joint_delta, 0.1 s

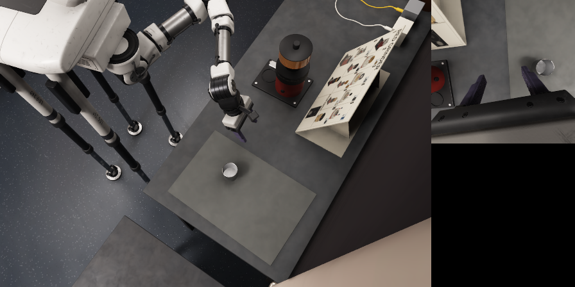R joints -63 97 82 133 -82 -81 -64, 667 -39 171, 37 -6 -93, -13 -99 2, 71. Torso joints 634. Base. Camera 834 -534 1324, -20 33 -92, 94 34 -8

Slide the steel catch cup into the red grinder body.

R557484549525563525468500 T503 B500500500
